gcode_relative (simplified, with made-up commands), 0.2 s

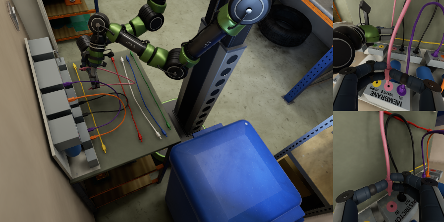R 526 -103 61, 4 60 -80, 0 80 60, 4, tips 0 -9 126, 12 11 131, -12 13 131. L 552 -65 258, 34 -27 -90, 8 96 -25, 4, tips 0 10 126, 12 -11 131, -12 -12 131. Base. Camera 640 678 1084, -33 -42 -84, -89 43 14

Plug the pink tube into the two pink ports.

T1 G91 G1 X11.5 Y5.2 Z-5.1 A0.3 B-0.8 C0.5 S0.0
T2 G91 G1 X16.9 Y-1.8 Z-6.4 A5.4 B3.9 C-0.8 S0.0
T2 M100 (thumb) 0.0 -1.1 -2.0
T2 M100 (index) 0.0 1.1 -1.0
T2 M100 (middle) 0.0 1.0 -1.0
